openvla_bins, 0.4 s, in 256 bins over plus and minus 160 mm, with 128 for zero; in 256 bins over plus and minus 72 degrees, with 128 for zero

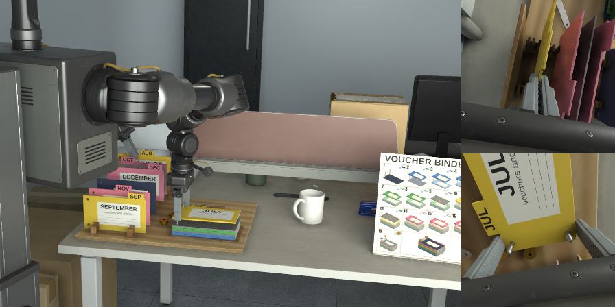R -147 170 1863, -3 97 26, -15 25 -96, 104. L -325 7 2096, 44 88 17, -15 26 -95, 3. Base. Camera 1489, 3 -96 -27

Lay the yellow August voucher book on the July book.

128 139 131 128 128 127 255 139 84 114 128 128 128 1 128 128 128
